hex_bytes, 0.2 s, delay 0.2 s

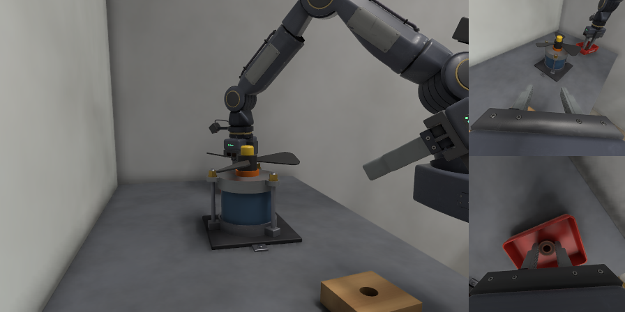R 17 214 922, 0 100 0, 47 0 88, 32. L 187 78 420, -64 53 55, 65 0 76, 56. Base. Camera 235, 0 15 99, 100 1 0

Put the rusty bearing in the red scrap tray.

8008008008008008009498008008008008008007E3800800800
